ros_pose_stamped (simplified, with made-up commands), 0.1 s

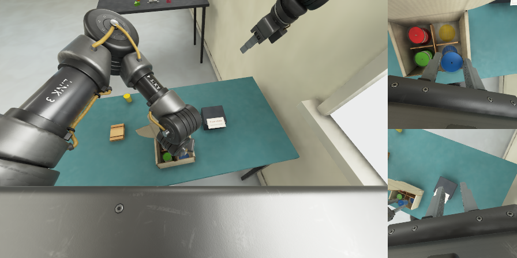R 610 -187 425, 36 35 -86, 71 -70 1, 30. L 357 50 140, 29 -4 -96, -15 -99 0, 43. Base. Head 0 60. Camera 116 0 714, 50 0 -87, 0 -100 0
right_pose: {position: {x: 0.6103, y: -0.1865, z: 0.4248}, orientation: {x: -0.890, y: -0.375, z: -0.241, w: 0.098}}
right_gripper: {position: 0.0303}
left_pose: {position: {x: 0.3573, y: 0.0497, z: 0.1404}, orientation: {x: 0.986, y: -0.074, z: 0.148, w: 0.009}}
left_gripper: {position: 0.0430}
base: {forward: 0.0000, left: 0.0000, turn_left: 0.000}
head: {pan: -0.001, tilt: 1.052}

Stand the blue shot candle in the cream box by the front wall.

right_pose: {position: {x: 0.6110, y: -0.1862, z: 0.4245}, orientation: {x: -0.890, y: -0.375, z: -0.241, w: 0.098}}
left_pose: {position: {x: 0.3582, y: 0.0488, z: 0.1106}, orientation: {x: 0.986, y: -0.074, z: 0.148, w: 0.010}}
left_gripper: {position: 0.0341}
